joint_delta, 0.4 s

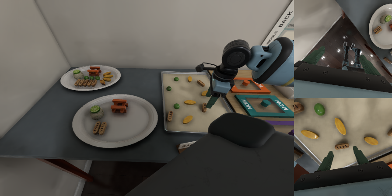R joints 105 98 -75 127 93 -91 -8, 333 -460 62, 1 0 -100, 62 -79 1, 62. L joints 150 53 -80 111 125 -115 68, 374 256 310, -1 0 -100, 0 -100 0, 110. Torso joints 397. Base. Head -32 45. Camera 186 -43 423, 60 -37 -71, -53 -85 0

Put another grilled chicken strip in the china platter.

R482495486504486524543500 E501500
